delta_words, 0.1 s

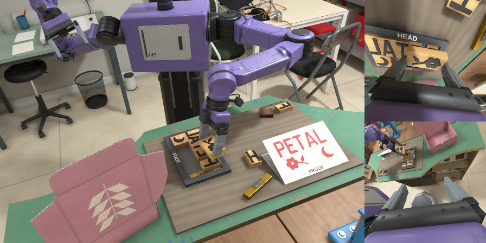R -433 418 995, 47 67 -58, -86 22 -46, 94. L 26 643 693, -21 95 -21, 39 -12 -91, 88. Base. Camera 738, -6 62 78, 100 10 0

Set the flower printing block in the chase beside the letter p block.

R right 0 tipaway 0 L left 51 down 13 near 21 tipaway 3 cw 3 tipleft 6 close 9 B500500500
